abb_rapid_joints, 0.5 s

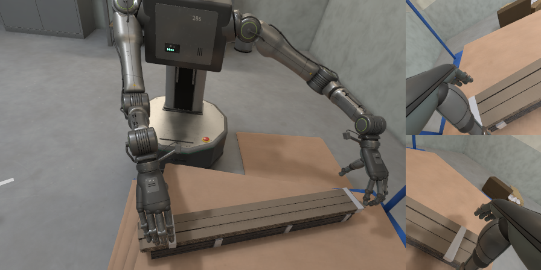R joints 49 -9 65 5 -71 4, 798 37 453, 0 15 -99, 95 31 4, 114, tips 18 -18 144, 25 129 145, 5 129 146, -15 131 142, -33 128 119. L joints 6 66 78 66 -51 9, 581 735 449, 7 -9 -99, -96 -28 -4, 114, tips 18 18 145, 24 -124 148, 4 -129 147, -15 -131 142, -34 -128 119. Torso joints 324. Camera 1204 98 1125, -77 3 -63, -5 99 12
T_ROB_R: MoveAbsJ [48.7,-9.0,65.5,5.4,-71.3,3.6], vmax, fine, tool0;
T_ROB_R: g_MoveTo 114.2;
T_ROB_R: Set_thumb [18.2,-18.0,143.9];
T_ROB_R: Set_index [25.4,129.2,145.5];
T_ROB_R: Set_middle [4.8,129.4,146.5];
T_ROB_R: Set_ring [-15.4,130.6,141.8];
T_ROB_R: Set_little [-33.4,127.9,118.7];
T_ROB_L: MoveAbsJ [5.9,66.0,77.6,66.2,-50.8,8.6], vmax, fine, tool0;
T_ROB_L: g_MoveTo 114.2;
T_ROB_L: Set_thumb [18.2,17.9,144.5];
T_ROB_L: Set_index [24.5,-124.2,148.3];
T_ROB_L: Set_middle [4.3,-129.5,146.7];
T_ROB_L: Set_ring [-15.3,-130.5,141.6];
T_ROB_L: Set_little [-33.6,-128.1,119.1];
Set_torso [323.6];

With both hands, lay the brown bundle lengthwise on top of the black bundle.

T_ROB_R: MoveAbsJ [42.7,-6.6,88.5,7.3,-90.2,3.1], vmax, fine, tool0;
T_ROB_R: Set_thumb [18.1,-17.8,143.5];
T_ROB_R: Set_index [25.3,129.4,145.4];
T_ROB_R: Set_middle [4.4,130.2,146.0];
T_ROB_R: Set_ring [-15.3,130.7,141.8];
T_ROB_R: Set_little [-33.5,127.9,118.7];
T_ROB_L: MoveAbsJ [-3.2,77.4,90.5,70.7,-47.8,21.3], vmax, fine, tool0;
T_ROB_L: Set_thumb [17.5,18.9,144.4];
T_ROB_L: Set_index [24.7,-129.4,145.9];
T_ROB_L: Set_middle [4.4,-128.8,146.6];
T_ROB_L: Set_ring [-15.3,-130.6,141.6];
T_ROB_L: Set_little [-33.7,-128.3,119.1];
